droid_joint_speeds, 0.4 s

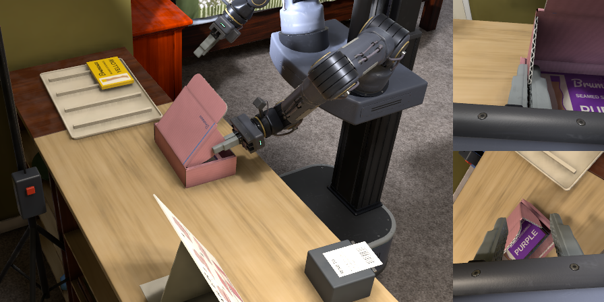R joints -91 71 -82 120 62 24 28, 467 -76 983, 64 -19 -75, -64 -67 -37, 49. L joints 24 73 17 120 -12 -84 -40, 537 151 820, 97 -6 -24, -6 -100 0, 2. Torso joints 513. Base. Camera 1226 1353 1870, -41 -68 -61, -87 49 4

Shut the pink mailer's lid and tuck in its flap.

[0.22, 0.19, -0.21, -0.57, -0.16, 0.76, 0.88, 0.55, 0.00, 0.00, 0.00, 0.00, 0.00, 0.00, 0.00, 0.97, 0.000, 0.000, 0.000, 0.000]
